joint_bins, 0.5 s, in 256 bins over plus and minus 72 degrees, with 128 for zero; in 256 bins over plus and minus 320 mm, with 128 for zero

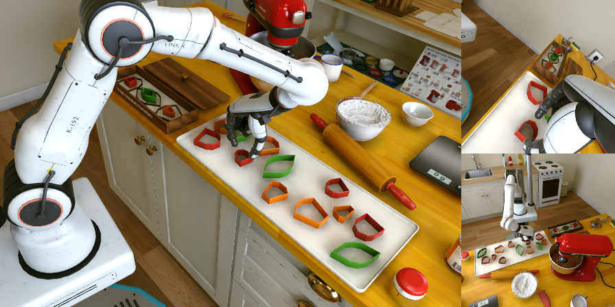R joints 13 25 94 5 95 -154, 564 0 966, 0 0 -100, -18 98 0, 26, tips 22 34 177, 22 100 178, 9 62 105, -14 57 94, -30 55 85. Torso joints 501. Base. Camera 39 -600 1649, 47 58 -67, 81 -58 6

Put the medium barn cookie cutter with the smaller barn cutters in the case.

128 128 128 128 127 128 59 128 126 128 128 129 128 128 128 128 128 128 128 128 128 128 128 128 128 128
